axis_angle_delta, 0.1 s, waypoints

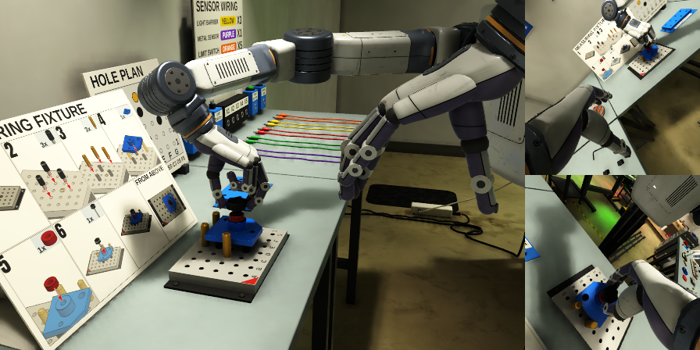R 558 -27 101, 0 0 -100, -100 2 0, 32, tips 15 22 125, 24 67 126, 7 70 126, -10 40 66, -21 39 60. L 397 338 252, 0 0 -100, -87 50 0, 96, tips 15 12 123, 21 -106 124, 4 -106 125, -13 -107 122, -28 -104 102. Base. Camera 574 743 415, -7 -94 -33, -100 8 -1

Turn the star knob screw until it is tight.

right position: 0.0 0.0 -0.1; rotation: 0.00 0.00 -1.00 15.3; gripper: 1.5; thumb: 0.1 1.4 -0.3; index: -0.1 -0.4 -0.2; middle: -0.1 -0.7 -0.3; ring: 0.0 0.0 -0.3; little: 0.0 0.0 -0.2
left position: 0.0 0.0 0.0; rotation: 0.31 0.60 0.74 0.7
